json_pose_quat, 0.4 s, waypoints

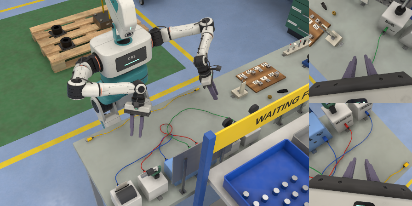R 478 -202 96, 28 -31 -91, -76 -65 -1, 34. L 512 331 96, 32 29 -90, 68 -74 1, 30. Base. Camera 1410 -738 1412, -57 40 -71, 59 81 -1
{"right": {"position": [0.478, -0.202, 0.096], "rotation": [0.085, 0.886, -0.410, 0.198], "gripper": 0.034}, "left": {"position": [0.512, 0.331, 0.096], "rotation": [0.077, -0.909, -0.355, -0.206], "gripper": 0.030}, "base": [0.000, 0.000, 0.000]}

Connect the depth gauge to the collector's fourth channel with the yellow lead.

{"right": {"position": [0.375, -0.306, 0.080], "rotation": [0.129, 0.779, -0.588, 0.173]}, "left": {"position": [0.418, 0.337, 0.079], "rotation": [0.120, -0.814, -0.539, -0.179]}}
